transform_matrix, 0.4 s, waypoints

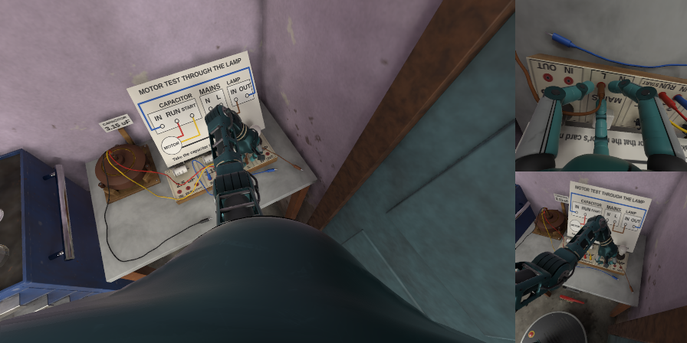R 571 87 62, 0 0 -100, -21 98 0, 26, tips 0 -21 153, 19 11 152, -19 11 152. Camera 96 5 818, 49 4 -87, 8 -100 0
matrix: -0.978 -0.207 -0.004 0.571 -0.207 0.978 0.000 0.087 0.004 0.001 -1.000 0.062; gripper: 0.026; thumb: 0.000 -0.021 0.153; index: 0.019 0.011 0.152; middle: -0.019 0.011 0.152

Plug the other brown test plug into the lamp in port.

matrix: -0.979 -0.202 -0.002 0.572 -0.202 0.979 -0.004 0.084 0.003 -0.004 -1.000 0.110; gripper: 0.027; thumb: 0.000 -0.023 0.152
